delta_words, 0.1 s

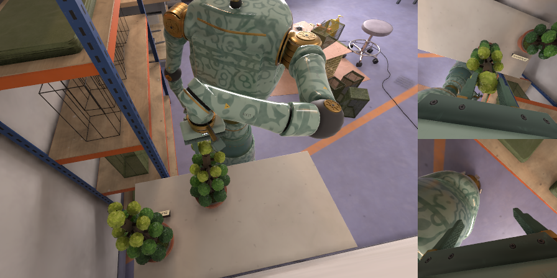R -169 1216 897, 1 100 0, -87 1 50, 110. L -38 542 331, 0 100 0, -97 0 -26, 42. Base. Camera 1715, -4 83 55, 100 5 0

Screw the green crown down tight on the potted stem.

R right 0 L left 1 down 1 away 2 cw 26 close 6 B500500500
